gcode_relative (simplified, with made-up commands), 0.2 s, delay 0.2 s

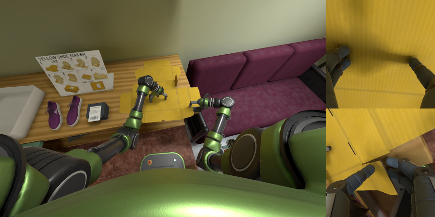R 486 -253 40, 20 46 -86, -35 -79 -51, 20, tips 0 -19 145, 12 18 146, -12 19 147. L 588 -3 18, 1 0 -100, 4 -100 0, 101, tips 0 58 145, 12 -60 146, -12 -60 146. Base. Camera 119 -5 776, 45 -4 -89, -8 -100 0

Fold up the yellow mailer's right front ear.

T1 G91 G1 X-1.5 Y20.7 Z14.6 A3.4 B-1.3 C0.1 S19.9
T2 G91 G1 X0.0 Y0.0 Z0.0 A0.0 B0.0 C0.0 S97.1
T2 M100 (index) 0.0 -1.3 -0.5
